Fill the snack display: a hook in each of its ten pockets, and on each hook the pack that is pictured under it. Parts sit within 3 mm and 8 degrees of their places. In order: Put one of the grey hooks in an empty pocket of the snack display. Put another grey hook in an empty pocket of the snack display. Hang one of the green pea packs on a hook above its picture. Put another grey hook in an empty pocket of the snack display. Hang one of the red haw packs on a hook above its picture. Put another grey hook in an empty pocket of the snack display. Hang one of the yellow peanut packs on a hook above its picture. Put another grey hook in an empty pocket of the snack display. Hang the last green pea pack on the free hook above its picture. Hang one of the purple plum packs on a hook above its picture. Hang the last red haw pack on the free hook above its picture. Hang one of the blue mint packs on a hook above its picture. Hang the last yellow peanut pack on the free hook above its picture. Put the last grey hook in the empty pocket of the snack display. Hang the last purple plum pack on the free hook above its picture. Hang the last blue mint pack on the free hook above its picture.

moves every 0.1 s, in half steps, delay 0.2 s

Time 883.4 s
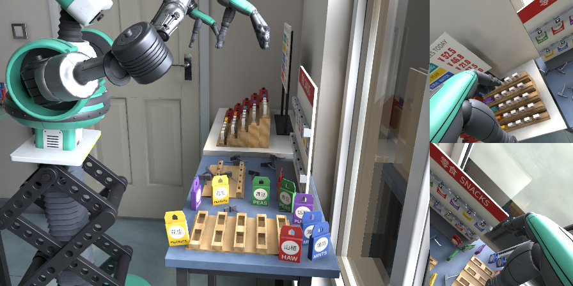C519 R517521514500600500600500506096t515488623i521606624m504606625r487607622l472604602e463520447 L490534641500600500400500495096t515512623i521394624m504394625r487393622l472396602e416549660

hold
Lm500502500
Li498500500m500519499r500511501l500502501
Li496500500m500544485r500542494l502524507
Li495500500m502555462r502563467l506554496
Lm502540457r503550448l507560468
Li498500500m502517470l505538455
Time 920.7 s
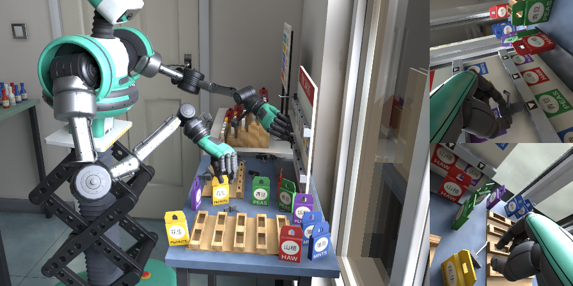C519 R507620509511599491584486447005t515532624i516562626m506543574r490540566l479539560e417606476 L562601559584553490511501599007t515468624i515439625m507454563r490458556l478458551e475573653

R498550484526534498500
R499544494516522498500
R500526500508512498500
hold
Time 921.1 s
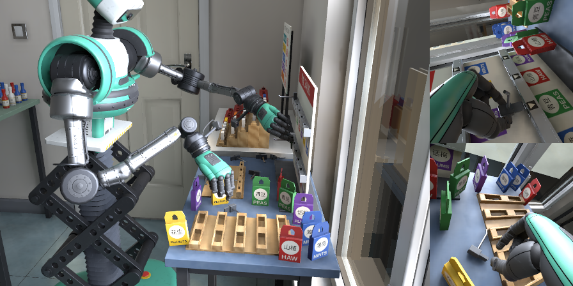C519 R506630505513599510567499426005t515532624i516562626m506543574r490540566l479539560e410609481 L562601559584553490511501599007t515468624i515439625m507454563r490458556l478458551e475573653

hold
hold
Rt500495500i499505499 L502500500
L506500499500498502500
R500500500i499504500 L510502498
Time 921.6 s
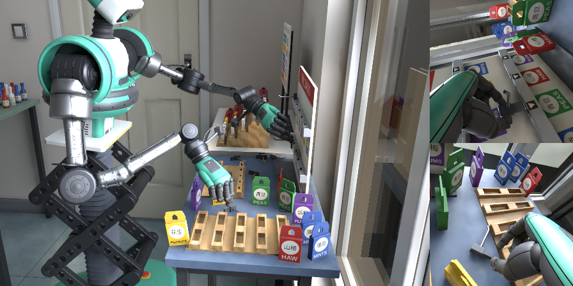C519 R506632505514598511564500423007t515531624i516562626m506543574r490540566l479539560e410609482 L562601559584553490511501599007t515468624i515439625m507454563r490458556l478458551e475573653

R502504501500498500500 L510500498
R502508501 L508502500500500502500
R503510503500498498500 L506500501
R503510503 L506500501500498502500
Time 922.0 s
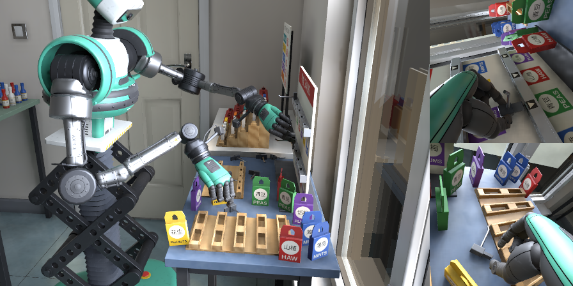C519 R507633505514598511565500424012t515528624i515566626m506543574r490540566l479539560e410609482 L564601559584554491510501599007t515468624i515439625m507454563r490458556l478458551e476572652

R503510503500498498500 L506500499
R503510503 L506500499
R500512502 L506500499
R500512502 L506500499
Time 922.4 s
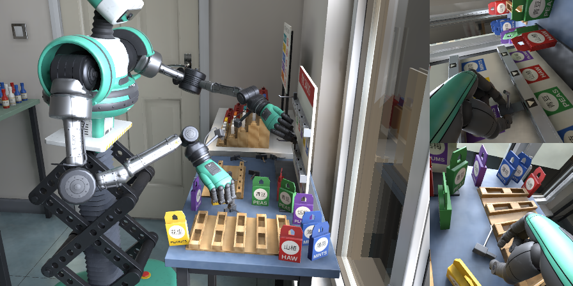C519 R507635506515598511566499425012t515528624i515566626m506543574r490540566l479539560e409609482 L565601559583555492510501600007t515468624i515439625m507454563r490458556l478458551e477572651

R500512502 L506502499500498502500
R502512501
R502512501 L502502501
R502510501 L502502501
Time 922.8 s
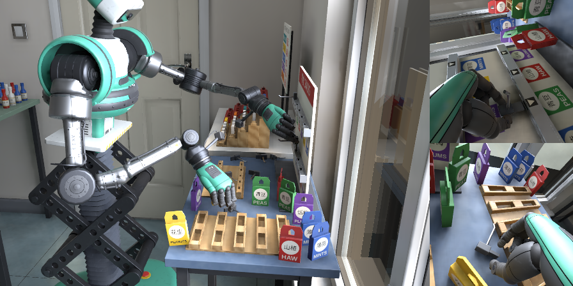C519 R508637506515598511566499425012t515528624i515566626m506543574r490540566l479539560e409609482 L566602558583555492509501600007t515468624i515439625m507454563r490458556l478458551e477572650

R500508502 L502506501
R500504500 L500508500
L500510500
L500510498
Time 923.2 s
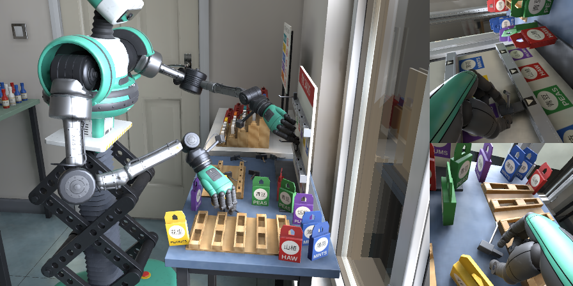C519 R508639507515598511566499425012t515528624i515566626m506543574r490540566l479539560e409609483 L567603559583556492509501600007t515468624i515439625m507454563r490458556l478458551e477572650

L500512498
L498512500
L500512500
L500512500
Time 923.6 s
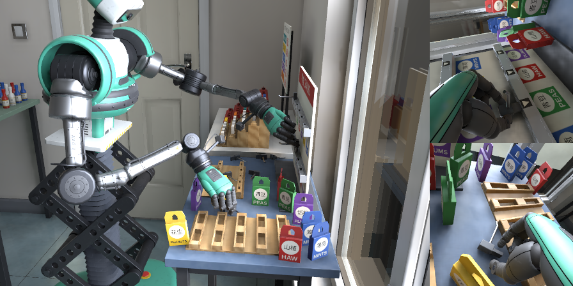C519 R508639506515598511566499425012t515528624i515566626m506543574r490540566l479539560e409609483 L567605558583556492509501600007t515468624i515439625m507454563r490458556l478458551e477573649

L500512500
L498510500
hold
hold
